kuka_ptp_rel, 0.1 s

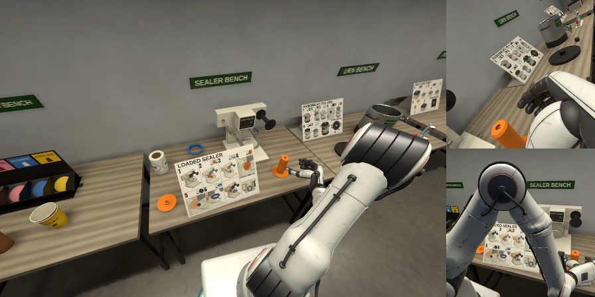R joints 61 33 129 116 69 -110, 523 -386 152, 87 29 -40, 31 -95 -1, 90, tips 21 11 176, 30 122 178, 6 122 178, -18 123 173, -39 126 155. Torso joints 556. Base. Camera 22 137 829, 72 -15 -67, -21 -98 0

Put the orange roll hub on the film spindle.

PTP_REL {A1 -0.63, A2 1.46, A3 -0.76, A4 1.79, A5 0.10, A6 -1.27}
GRIP(89.7)
